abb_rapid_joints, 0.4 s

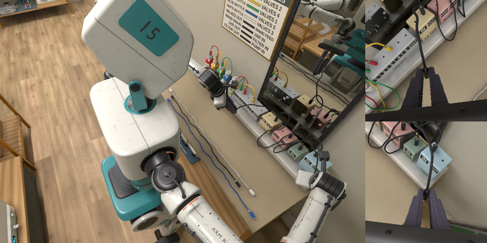R joints 97 81 -95 101 90 -57 -18, 546 -416 182, 55 18 -82, 56 -80 20, 13. L joints 86 26 -84 114 56 -83 49, 511 20 171, 54 -17 -83, -56 -80 -20, 13. Torso joints 330. Base. Camera -33 -473 942, 29 55 -78, 88 -48 -1
T_ROB_R: MoveAbsJ [97.4,81.3,-94.8,101.1,90.2,-57.3,-18.2], vmax, fine, tool0;
T_ROB_R: g_MoveTo 13.4;
T_ROB_L: MoveAbsJ [86.1,26.5,-83.9,113.6,56.5,-82.8,49.1], vmax, fine, tool0;
T_ROB_L: g_MoveTo 13.4;
Set_torso [330.3];
Set_base [0.0,0.0,0.0];

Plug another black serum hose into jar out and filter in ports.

T_ROB_R: MoveAbsJ [91.4,79.4,-95.8,96.6,92.2,-38.5,-10.8], vmax, fine, tool0;
T_ROB_R: g_MoveTo 0.3;
T_ROB_L: MoveAbsJ [80.9,19.8,-86.0,103.9,38.5,-73.5,62.7], vmax, fine, tool0;
T_ROB_L: g_MoveTo 0.2;
